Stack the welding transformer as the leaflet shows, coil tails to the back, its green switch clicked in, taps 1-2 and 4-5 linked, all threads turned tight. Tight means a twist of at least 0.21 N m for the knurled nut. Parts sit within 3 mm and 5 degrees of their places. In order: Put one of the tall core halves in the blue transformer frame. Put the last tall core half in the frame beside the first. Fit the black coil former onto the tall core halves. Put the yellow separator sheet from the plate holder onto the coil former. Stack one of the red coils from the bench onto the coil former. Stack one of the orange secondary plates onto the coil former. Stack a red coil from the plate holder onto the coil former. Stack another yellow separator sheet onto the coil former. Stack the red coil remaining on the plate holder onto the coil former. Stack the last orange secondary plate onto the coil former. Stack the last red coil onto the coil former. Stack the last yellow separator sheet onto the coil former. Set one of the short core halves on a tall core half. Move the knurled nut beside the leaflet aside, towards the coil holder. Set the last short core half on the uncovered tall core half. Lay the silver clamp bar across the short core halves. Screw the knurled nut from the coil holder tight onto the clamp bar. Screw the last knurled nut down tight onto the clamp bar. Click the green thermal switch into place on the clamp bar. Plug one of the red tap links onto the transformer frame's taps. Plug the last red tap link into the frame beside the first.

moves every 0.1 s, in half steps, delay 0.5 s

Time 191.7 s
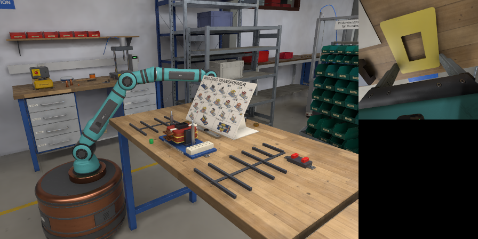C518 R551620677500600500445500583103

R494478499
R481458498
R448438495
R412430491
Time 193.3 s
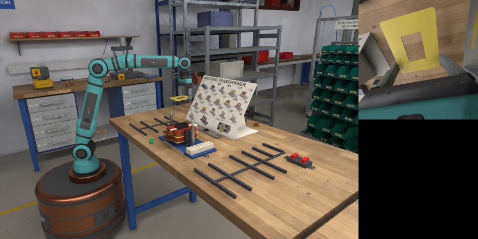C518 R502598669500600500445500583103

R429480366
R438480360
R447480356
R455482354
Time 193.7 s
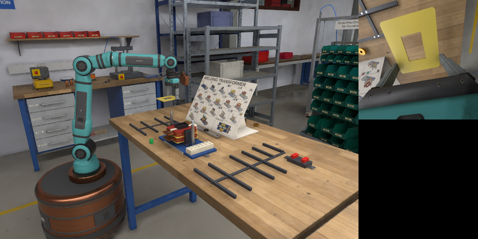C518 R483594653500600501445500583103

R464482350
R470482349
R480480347
R488480347
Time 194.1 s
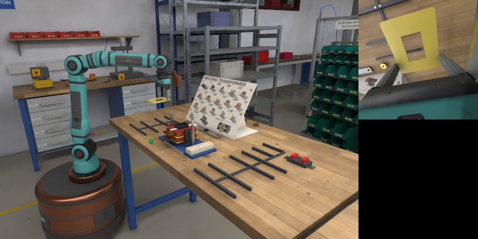C518 R472592631500600501445499583103

R500480346
R511480348
R530480352
R548480356
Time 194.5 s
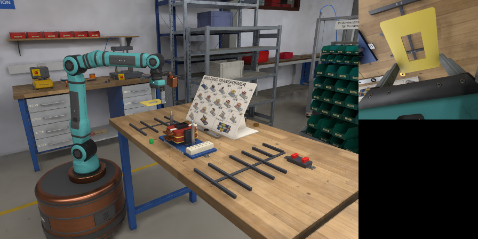C518 R467589605500600501445499583103

R571480367
R590482381
R606484398
R617490410
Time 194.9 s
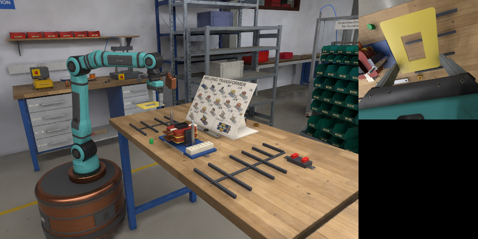C518 R468586580500600501445499583103

R623502417
R622520421
R606550435
R583574451
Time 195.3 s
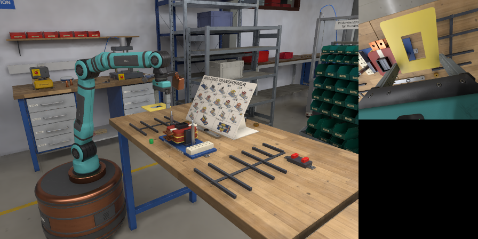C518 R482583559500600501445499583103

R549576471
R522562487
R505534497
hold
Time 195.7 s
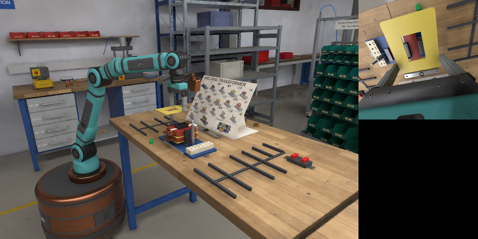C518 R502586545500600501445499584103

hold
R498498502
hold
hold
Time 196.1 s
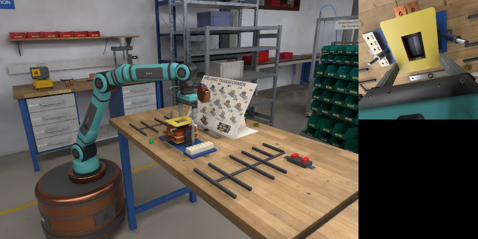C518 R509598541500600500445500583103

hold
hold
hold
R499496504
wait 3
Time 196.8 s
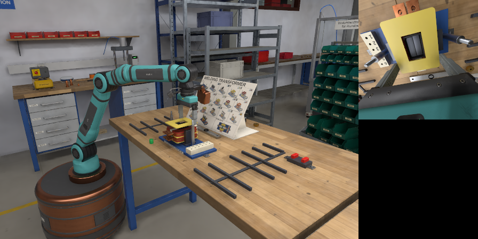C518 R509598542500600500445500583103

R496496501
hold
R496498501
R498504502
R498508502
R498512502
R498508500
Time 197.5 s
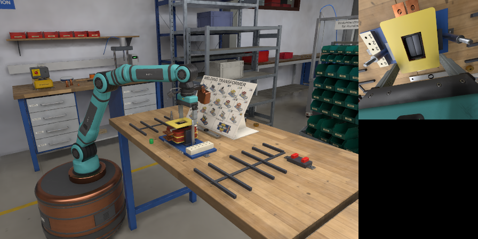C518 R509598542500600500445500583103

hold
hold
hold
R497504503
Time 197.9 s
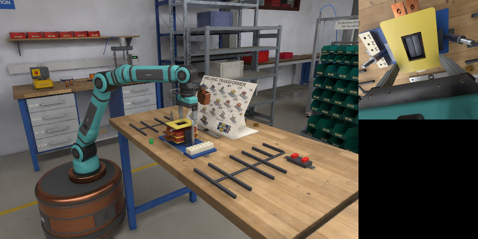C518 R509600542500600500445500583103

R497510503
R497514503
R498512502
hold
hold
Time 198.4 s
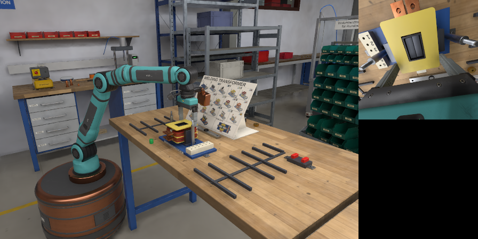C518 R509601542500600500445500583103

hold
R498498500500500500510
hold
hold
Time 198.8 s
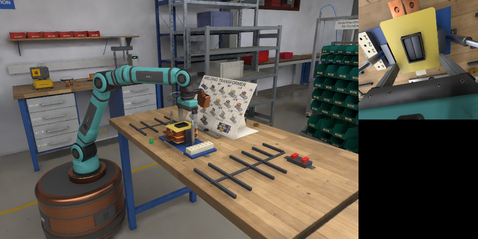C518 R509604542500600500445500583103

hold
R497492503
R497476503
R494454508500502500500
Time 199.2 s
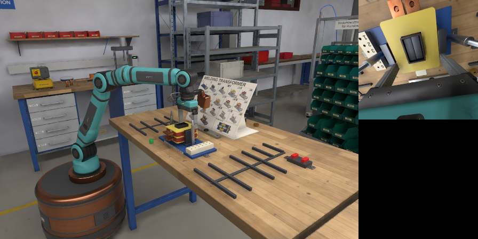C518 R509604542500600500445500583110

R479424523500506500500
R457406547500512500500
R432406573500518500500
R414424593500524500500
R403450606500526500500
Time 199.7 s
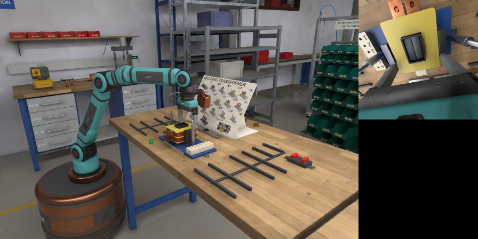C518 R509602542500600500445500584110

R398470613500528500500
R395486616500530500500
R395494616500530500500
R393500616500530500500
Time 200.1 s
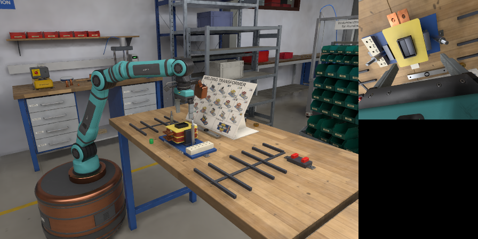C518 R502588550500600500451500587110

R395504616500528500500
R392506614500528500500
R394508614500528500500
R392510614502530500500
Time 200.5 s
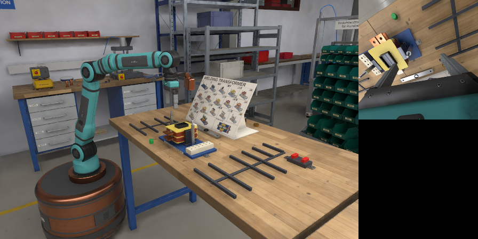C518 R485584568500600500467500594110

R395512616502530500500
R395514616502530500500
R395518616500528500500
R396526613500528500500
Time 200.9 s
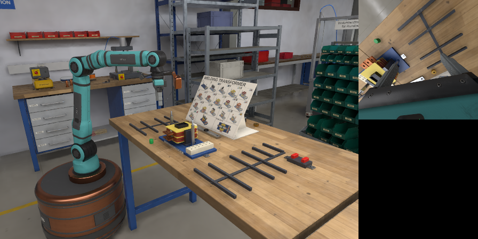C518 R467585588500600500483500599110

R397534609500528500500
R406550601502526500500
R415562589502522500500
R441566565502516502500
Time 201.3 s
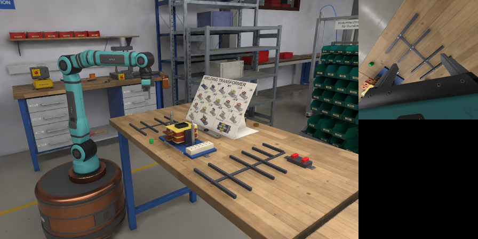C518 R449587607500600500501500600110

R466556538
R485536516
R493516506500502500500
R496502501
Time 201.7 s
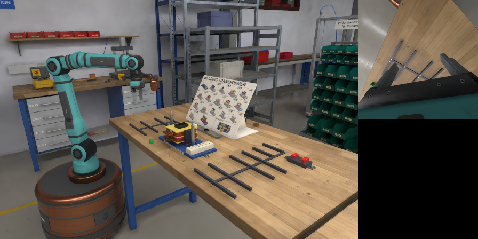C518 R432594625500600499517500598110

hold
hold
hold
hold
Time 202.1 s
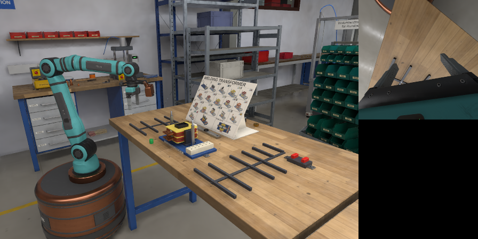C518 R427603632499600500523500597110

R498498498
R498500498
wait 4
B501504494
B503512484
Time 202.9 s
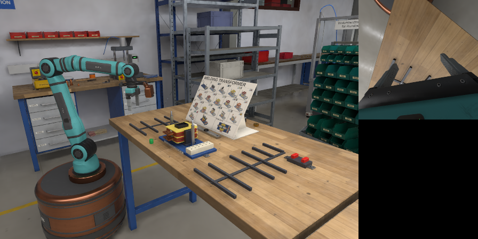C518 R426604632500600500523500597110

B506521472
B509530461
B511537450
B513543441
B515549433
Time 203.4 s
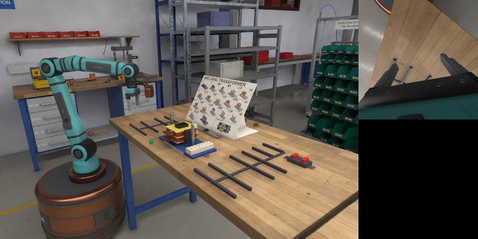C518 R426604631500600500524500597110

B517554427
B519557423
B520558420
B520559419
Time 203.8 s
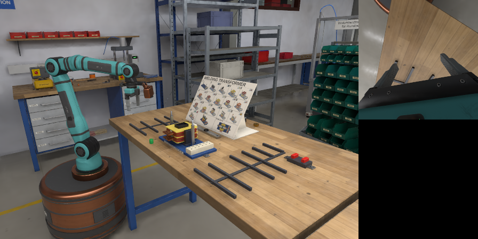C518 R426604630500600500536500593110

B519559420
B518557423
B517553427
B516548434
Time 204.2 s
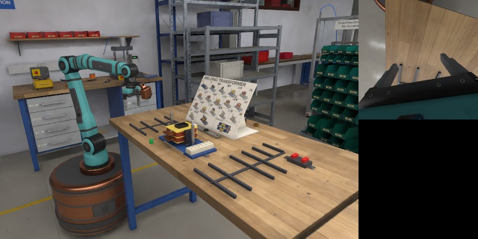C518 R425604629500600500555500583110

B513542442
B511536451
B508529461
B506520472
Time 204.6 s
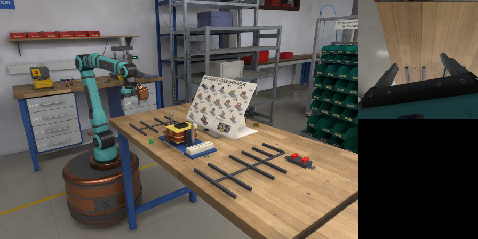C518 R424604629500600500573500569110

B503511485
B502506495
B502509499
B505519500
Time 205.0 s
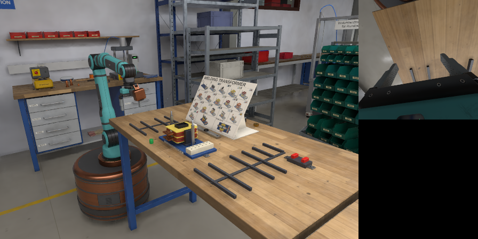C518 R423604628500600500583500556110

B508530499
B512541499
B514549498
B516556498
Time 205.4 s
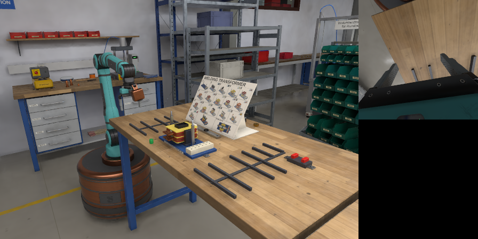C518 R423604628500600500585500553110

B517561497
B518565497
B519566497
B519565498
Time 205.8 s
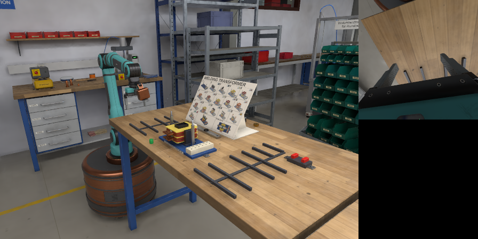C518 R434604635500600500585500552110

B518563498
B516559497
B515552497
B513544498
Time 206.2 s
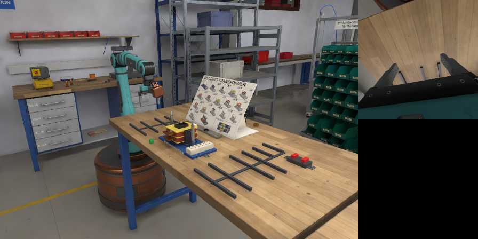C518 R456604650500600500586500552110

B510535499
B507524499
B504513500
hold
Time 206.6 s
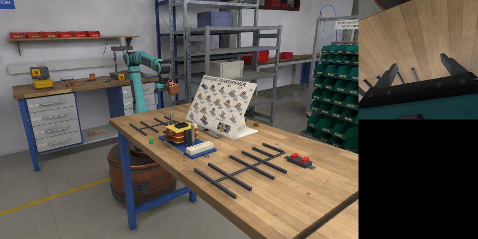C518 R478604664500600500586500551110

hold
hold
hold
hold
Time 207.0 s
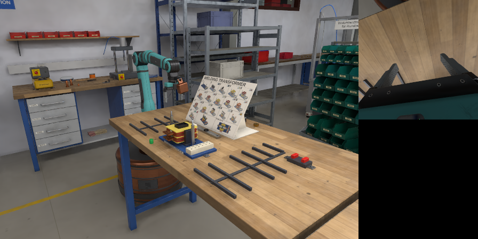C518 R490604671499600500586500551110

R500478502
R505454503500498500500
R525420511500490500500
R552402521500478500460
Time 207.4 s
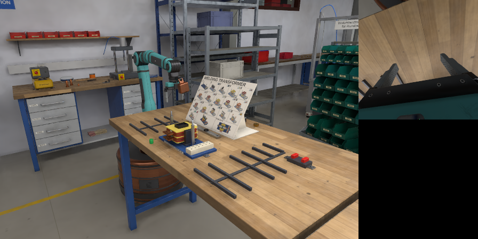C518 R490604671500600500586500551110

R588404534500462500460
R616420544500450500466
R639446551500442500500
R651464550502438500500
R657476541502434500500
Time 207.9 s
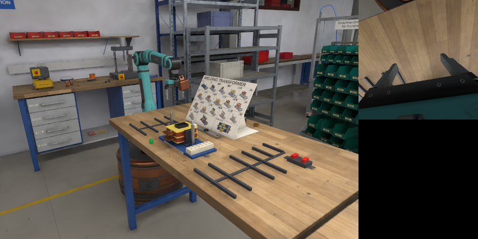C518 R492595672500600500585500553109

R661480523502428498500
R659482495502424498500
R654484463502422498500
R640484430502424500500
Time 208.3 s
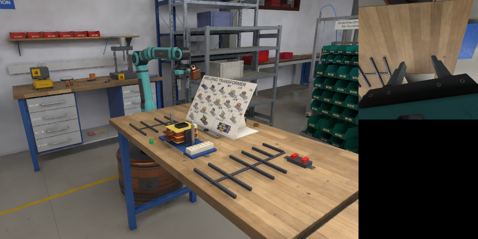C518 R512583679499600499566501575066

R626486402502426500500
R611488383502430500500
R598492369502432498500
R591506367500434498500
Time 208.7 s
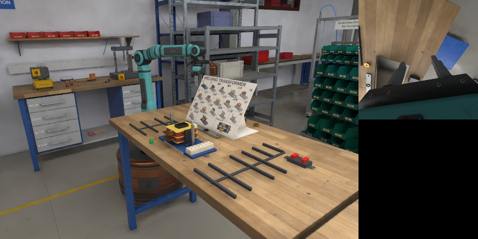C518 R538579681499600499529501596066

R584528370500440498500
R564572402500454500500
R539612438500472500500
R514638472
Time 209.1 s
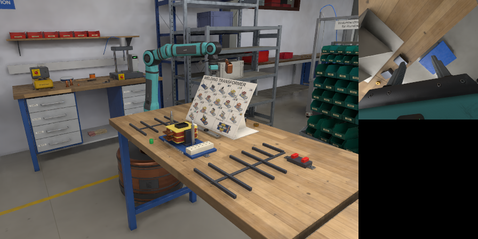C518 R560577665499600500487500599066

R502640491
R500616498
R498584500
R498544500
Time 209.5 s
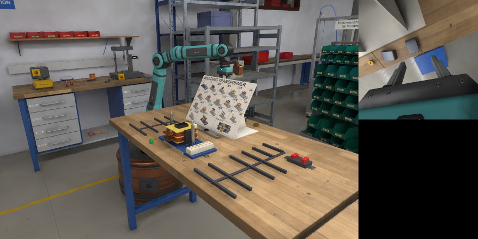C518 R574584645499600501455499589066

hold
hold
hold
R498514502500498500500
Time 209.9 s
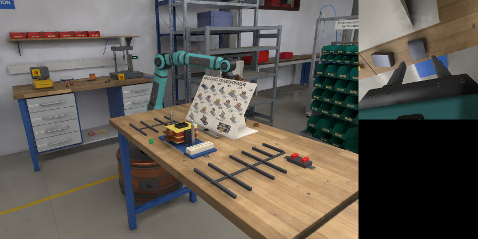C518 R575606643499600501452499588066

R498532502
R498548500
R498552500
R498542500
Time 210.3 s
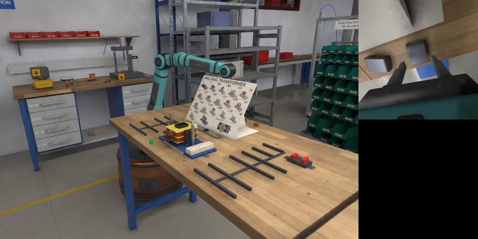C518 R575610643500600500453500588066

R498530502
hold
hold
hold
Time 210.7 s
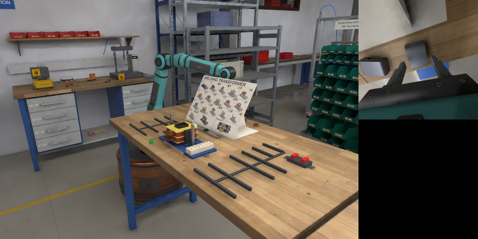C518 R575617643500600500452499588066

R498498500500500498460
R498498500500500498460
R498498500500500500460
R498498500500500500490
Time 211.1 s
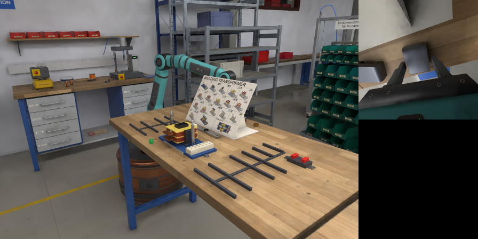C518 R575621643500600500452499588066

R498494500500500500490
R498480500498500500490
R498462500
R498446502
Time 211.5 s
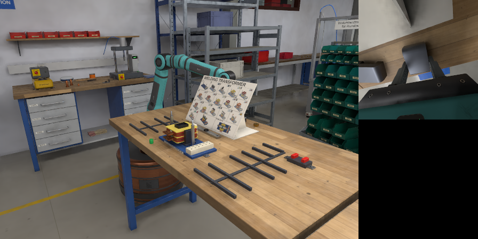C518 R575621643500600500452500588050

R498444502
R500454502
hold
hold
hold
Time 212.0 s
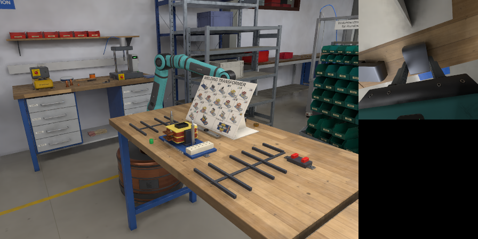C518 R575618643500600500452500588050

R498494500
hold
R492494510
R481494527
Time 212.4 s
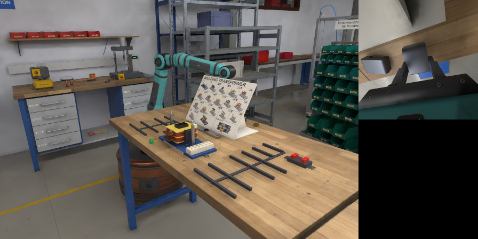C518 R575612643500600500452500588050

R463494553
R445492582
R431490604500498500500
R423490616
R420492620
R420492620
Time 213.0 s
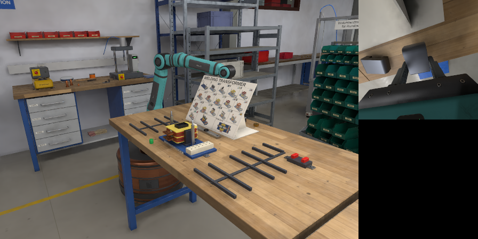C518 R573612645500600500452500588050

R416492617500504500500
R410490612500510500500
R398486593502528500500
R384480567502548500500
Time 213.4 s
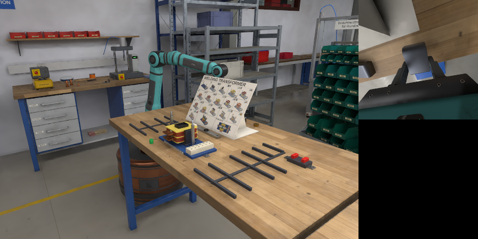C518 R562612662500600499451501587050

R376476532502570500500
R379472499500584502500
R385470471500592502500
R393470452500594502500
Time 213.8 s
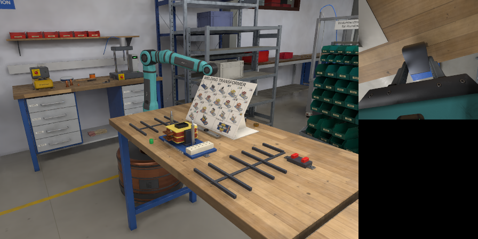C518 R548611682500600499454501589050

R399470441498596500500
R400470438498596502500
R402470436498596502500
R402470436498596502500
